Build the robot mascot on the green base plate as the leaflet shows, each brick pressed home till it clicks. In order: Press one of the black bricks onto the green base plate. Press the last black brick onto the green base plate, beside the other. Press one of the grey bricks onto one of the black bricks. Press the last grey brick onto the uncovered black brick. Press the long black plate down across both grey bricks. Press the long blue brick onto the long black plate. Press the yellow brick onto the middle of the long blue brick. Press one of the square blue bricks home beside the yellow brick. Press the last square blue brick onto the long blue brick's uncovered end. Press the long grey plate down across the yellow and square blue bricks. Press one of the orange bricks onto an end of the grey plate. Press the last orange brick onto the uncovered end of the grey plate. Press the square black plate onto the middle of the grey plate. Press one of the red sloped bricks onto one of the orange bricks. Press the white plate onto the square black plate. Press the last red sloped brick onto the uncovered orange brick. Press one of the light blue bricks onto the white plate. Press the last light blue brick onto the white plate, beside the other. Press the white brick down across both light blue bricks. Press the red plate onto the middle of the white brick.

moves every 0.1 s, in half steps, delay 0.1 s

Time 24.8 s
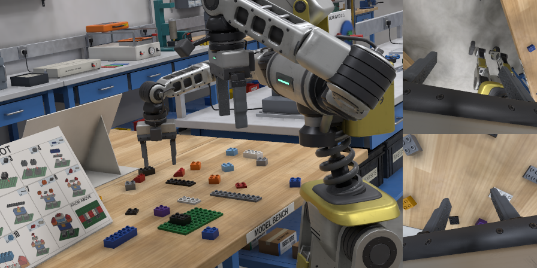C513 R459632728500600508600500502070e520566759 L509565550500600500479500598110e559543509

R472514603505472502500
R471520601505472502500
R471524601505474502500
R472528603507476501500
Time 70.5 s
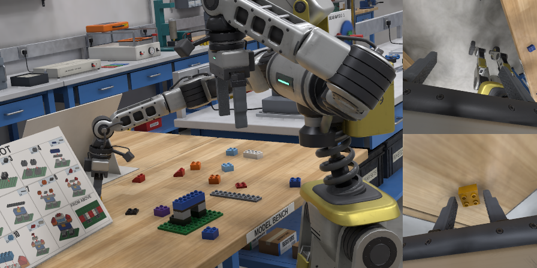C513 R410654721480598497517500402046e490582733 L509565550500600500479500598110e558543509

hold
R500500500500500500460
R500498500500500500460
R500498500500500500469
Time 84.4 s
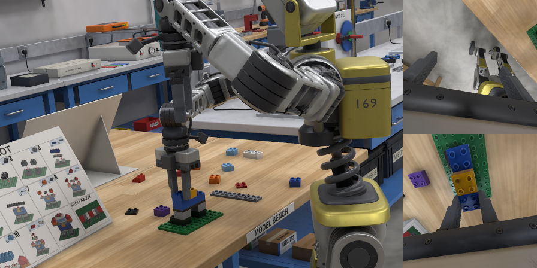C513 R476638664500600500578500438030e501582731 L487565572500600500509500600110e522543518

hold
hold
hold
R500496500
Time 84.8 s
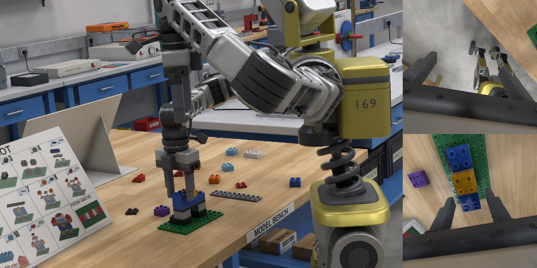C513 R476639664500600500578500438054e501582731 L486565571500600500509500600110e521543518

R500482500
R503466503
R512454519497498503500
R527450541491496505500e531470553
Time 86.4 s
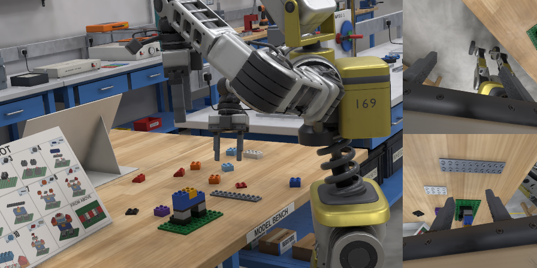C513 R511631717489593464596500472054e576558767 L486565572500600500509500600110e522543518

R600532543494488503500
R605536533497492500500
R605538522499494499500
R604540515
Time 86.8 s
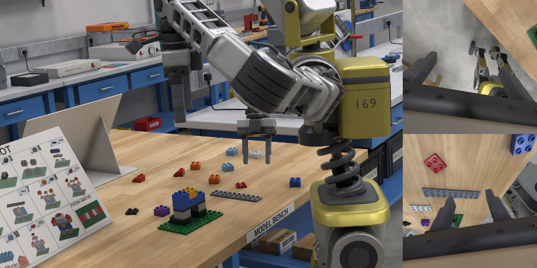C513 R535639726491591459598500478054e598546757 L486565571500600500509500600110e521543518

R602540509e548474463
R595536505e542480466
R572528501503500500500e528486474
R547518500
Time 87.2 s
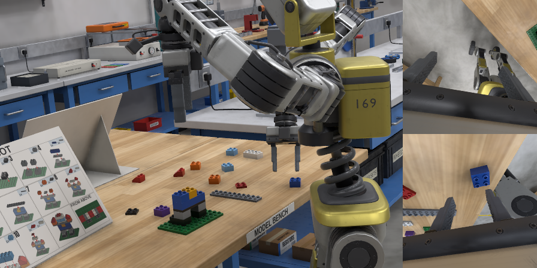C513 R553646727491591459598500479054e605543751 L486565572500600500509500600110e521543518

R521508499
hold
hold
R500500500
R500504500500500500493
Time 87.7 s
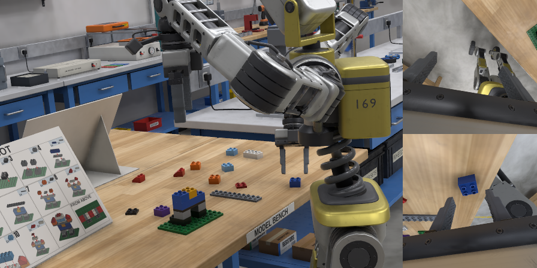C513 R557648727491591460598500479054e607541749 L486565572500600500509500600110e521543518

R500516500
R501526501
R501532501
R500530500
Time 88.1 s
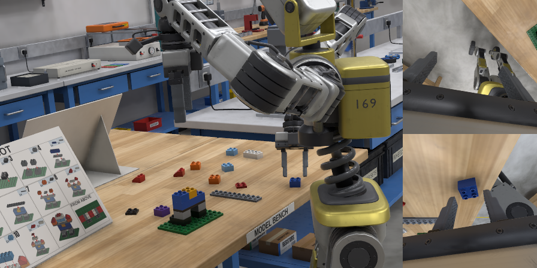C513 R558651727491591460598500479047e605543751 L486565572500600500509500600110e522543518

R500518500
R500504500500500500503
R500500500
R500500500500502500460
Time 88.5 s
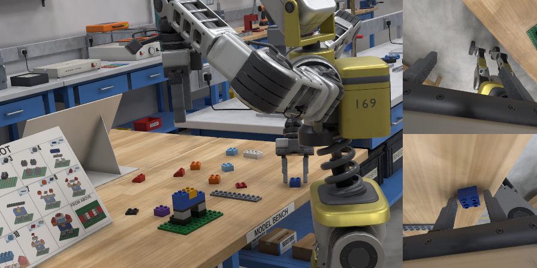C513 R558655727491591460598500479050e603545754 L486565572500600500509500600110e521543518

R500500500500500500460
R500500500500500500460
R500500500500500500490
R500500500500500500490
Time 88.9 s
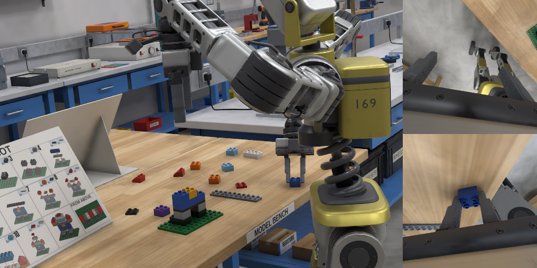C513 R557655727491591460598501479030e603545754 L486565572500600500509500600110e521543518

R500500500500500500490
R500498500
R500486500
R497470500
R487452501e522480477
R469440502e521482478
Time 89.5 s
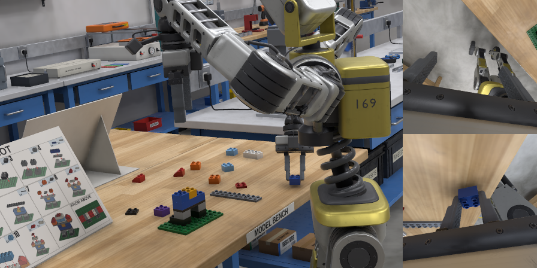C513 R557652727491591460598500479030e604543752 L486565572500600500509500600110e521543518

R436448502e491500505
R411464498e462520533
R396476488499502499500e445534549
R393482479500506500500e436540549
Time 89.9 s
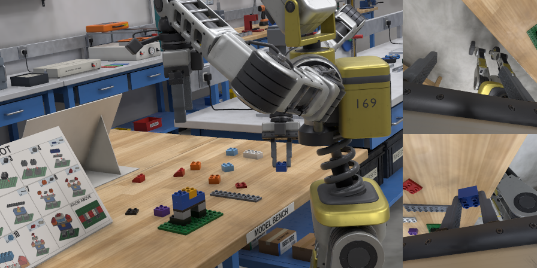C513 R543641727491591460598500479030e600545755 L486565572500600500509500600110e522543518

R398482470501508501500e432540544
R402482460500510500500e428542540
R407480450499512501500e428544534
R410480442499514501500
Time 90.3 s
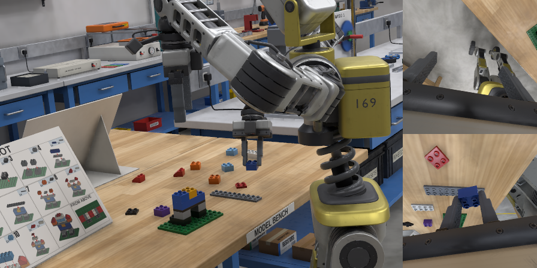C513 R524637722490592461597499474030e589551762 L486565572500600500509500600110e522543518

R413476436501516501500
R417478432500518500500
R423478429499520501500
R429478424499520501500
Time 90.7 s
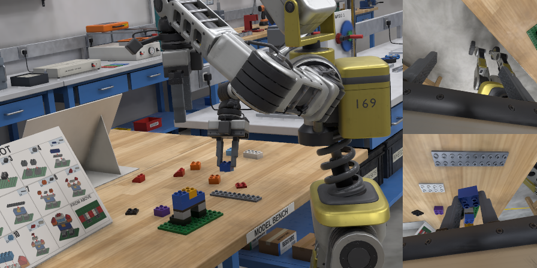C513 R503632706485591462592499462030e565564768 L486565572500600500509500600110e522543518

R435478418500520500500
R441480413500524500500
R452486408500526500500
R465494410500526500500e392534461
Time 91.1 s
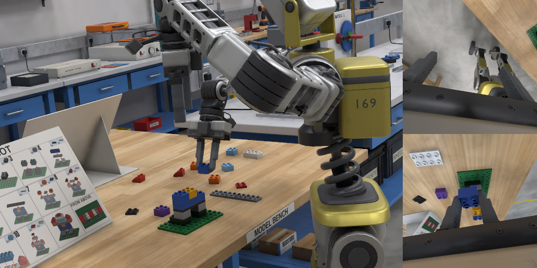C513 R489628689479591466585500447030e541573764 L486565572500600500509500600110e521543518

R478514433499518501500e425526466
R490532463499510501500
R500538486500506500500
R502530496
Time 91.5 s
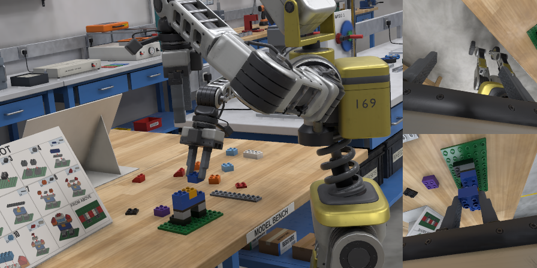C513 R485631677475591468579500439030e531577759 L486565571500600500509500600110e521543518

R500518500
R499508501
R501504501
hold
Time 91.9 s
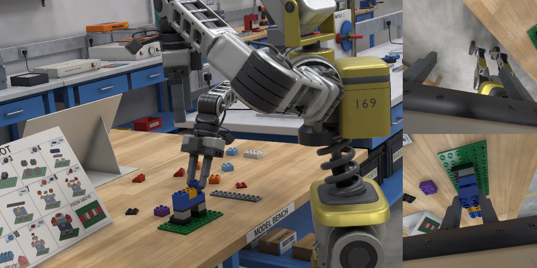C513 R485635676474591468578500438030e530579759 L486565572500600500509500600110e522543518

hold
hold
R497500497
R497502494500498500500
hold
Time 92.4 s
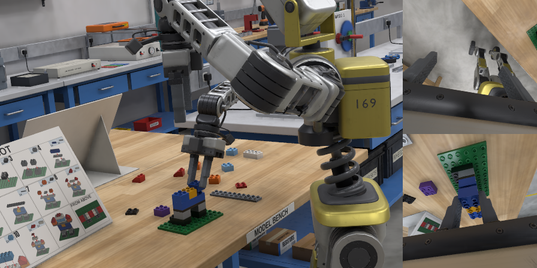C513 R485635676475591468578500438030e530580758 L486565572500600500509500600110e522543518

hold
R500502500
R500504500
R500506500
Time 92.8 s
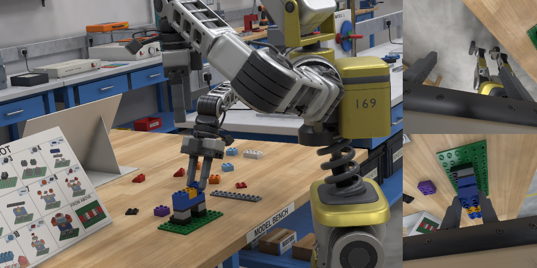C513 R485636676475591468579500438030e530580758 L486565572500600500509500600110e522543518

R500508500
R500514500
R500520500
R500522500
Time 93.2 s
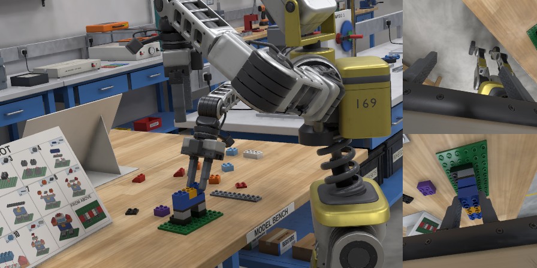C513 R485636676474591467579501438030e530580758 L487565572500600500509500600110e521543518

hold
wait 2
R500510500
R500500500
R500496500
